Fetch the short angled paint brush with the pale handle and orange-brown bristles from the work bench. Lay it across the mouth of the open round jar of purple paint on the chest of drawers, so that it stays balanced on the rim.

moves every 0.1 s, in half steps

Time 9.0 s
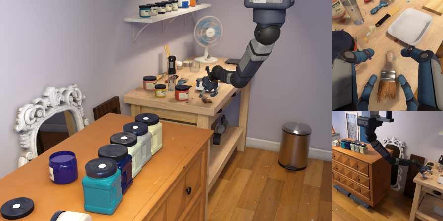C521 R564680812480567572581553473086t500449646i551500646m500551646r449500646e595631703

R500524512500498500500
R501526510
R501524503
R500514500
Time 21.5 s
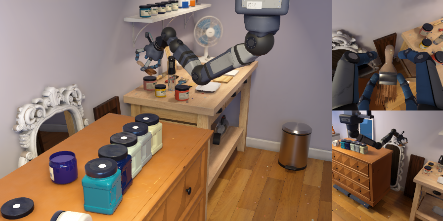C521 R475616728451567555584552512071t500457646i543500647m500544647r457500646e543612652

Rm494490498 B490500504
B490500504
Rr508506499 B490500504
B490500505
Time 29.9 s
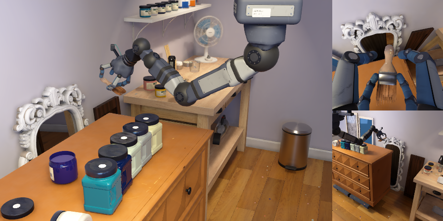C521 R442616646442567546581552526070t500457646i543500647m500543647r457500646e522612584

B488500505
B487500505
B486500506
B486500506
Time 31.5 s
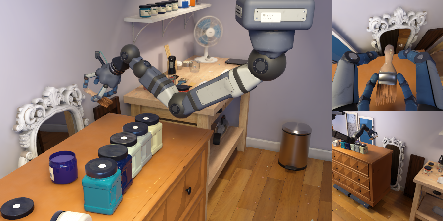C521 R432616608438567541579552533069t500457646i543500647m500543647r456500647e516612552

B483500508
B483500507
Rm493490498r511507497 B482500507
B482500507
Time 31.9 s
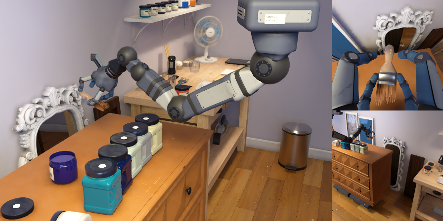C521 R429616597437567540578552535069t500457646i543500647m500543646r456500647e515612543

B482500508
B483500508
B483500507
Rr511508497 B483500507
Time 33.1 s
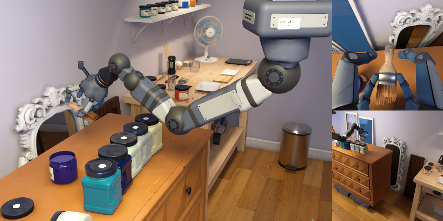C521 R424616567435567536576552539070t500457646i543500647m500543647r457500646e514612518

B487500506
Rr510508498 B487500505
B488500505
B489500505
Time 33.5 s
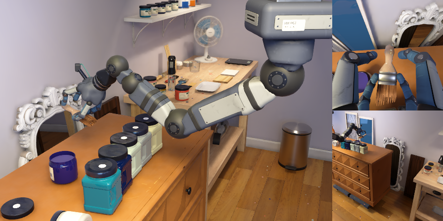C521 R423616558434567535575552541070t500457646i543500647m500544646r457500646e513612512

B489500505
Rr511507498 B490500504
B491501504
Rm494489498 B492501504
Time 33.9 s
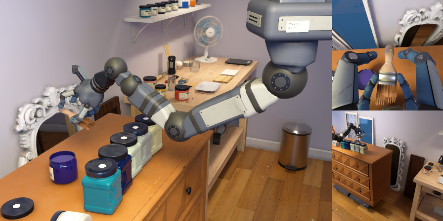C521 R423616552434567534574552542070t500457646i543500647m500543646r457500646e513612506

B492500503
B492499503
Rr511507498 B493500503
Rm493489498 B495500502
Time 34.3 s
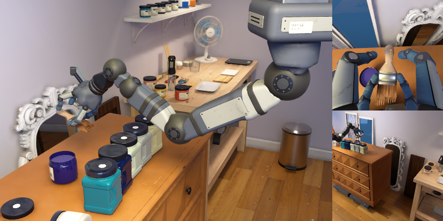C521 R422616547434567533574552542070t500457646i543500647m500543646r457500646e513612502

B496500502
B496500502
B497500501
B498500500
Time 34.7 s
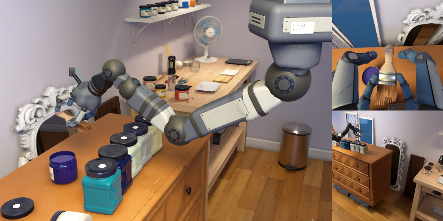C521 R422616545433567533574552543070t500457646i543500647m500543647r457500647e513612500

hold
hold
Rr511506498
hold
hold
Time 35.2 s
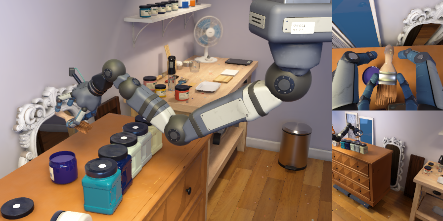C521 R422616545433567533574552543070t500457646i543500647m500543647r457500647e513612500

R488506485499496497500
R477514469497494493500
R465526454495492490500
R461538450492490483500
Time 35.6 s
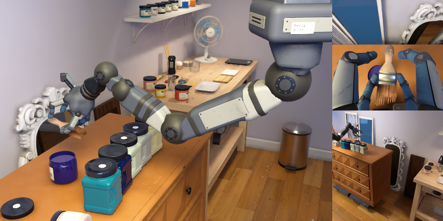C521 R416621537436572527575549545070t500457646i543500647m500543647r457500647e510610498

R464554452490490478500
R474564462490492478500
R487564475493496481500
R497554486494498487500
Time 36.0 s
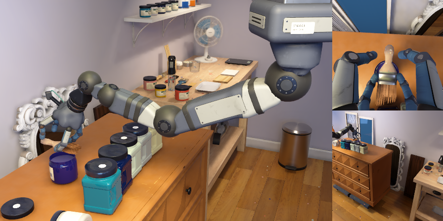C521 R412634530447582520579540546070t500457646i543500647m500543647r457500647e505603495

R500540496497500493500r512506498
R502526501499500497500
R501514498
R502508501
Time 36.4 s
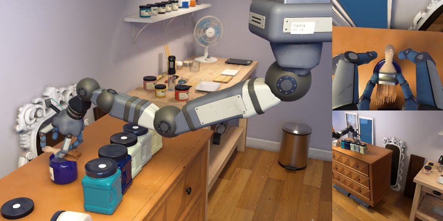C521 R412639530449584519580539546070t500457646i543500647m500543647r457500647e505603495

Rr511507497
hold
hold
R500502500m492489497
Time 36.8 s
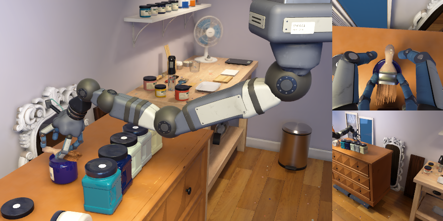C521 R412640530449584519580539546070t500457646i543500647m500543647r458500647e506604495

R500506500r510507497
R500506500
R500504500t500498500i502500500m492491497r508507497
R497500501t500495500i505500500m492495498r504507498
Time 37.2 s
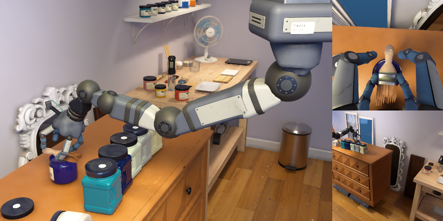C521 R412641530449584519580539546070t500456646i544500647m500543646r457500646e506604495

Rt500495500m492496498r503507498
R497498501t500496500i504500500m493497499r503507499
Rm494497499r503506499
R497500501m495497499
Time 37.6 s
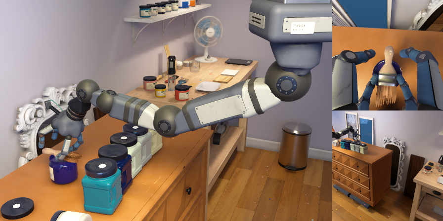C521 R412640530449584519580539546078t500452646i548500647m498546646r454502646e505603495

R497498501t500499500i501500500m496498499r503505499
Rt500498500i503500500m496500500r501504500
R500500500m497500500r500503500
Ri502500500m498500500r500502500
Rm499500500r500501500
Rm499500500r500501500
Rm500501500r499500500
Rr499499501
Rm501501500r499499501
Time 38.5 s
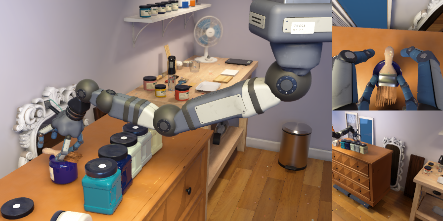C521 R412640530449584519580539546083t500450646i550500647m498549646r450502647e505603495

Rm502501501r499498501
Rr499498500
Rm502501500
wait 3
R500488500
R500474500
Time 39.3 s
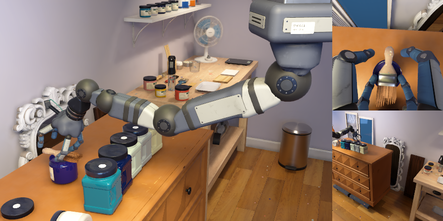C521 R412639530449584519580539546084t500450646i550500647m500550646r450500647e505602495

R500456500502500504500
R500442500503500507500t500498500i502500500m500502500r498500500
R500426500504500512500t500495500i505500500m500505500r495500500
R499414502507500516500t500492500i508500500m500508500r492500500e492496483
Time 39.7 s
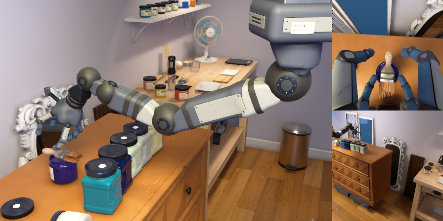C521 R411627530444580521578542546087t500448646i552500647m500552646r448500647e504602495

R502420501506500513500e479478470
R499428497504500509500i504500500e470458469
R499444502503500507500t500499500
R499458502
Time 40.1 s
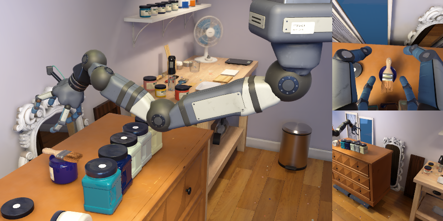C521 R412611530437574523574548548100t500442646i558500647m500558646r442500647e500596490

R499476502
hold
hold
hold
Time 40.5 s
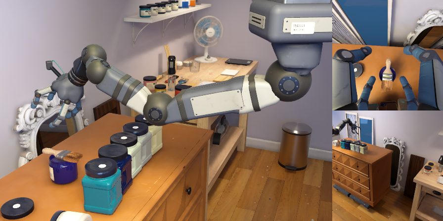C521 R412608530437574523574547548100t500442646i558500647m500558646r442500647e498592489

hold
hold
hold
hold
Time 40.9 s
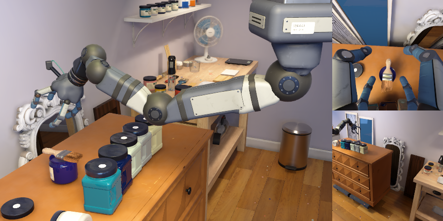C521 R412608530437574523574547548100t500442646i558500647m500558646r442500647e498591489

hold
hold
hold
hold
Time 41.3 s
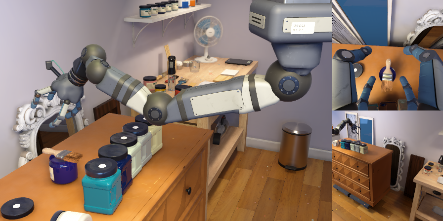C521 R412608530437574523574547548100t500442646i558500647m500558646r442500647e498591489

done
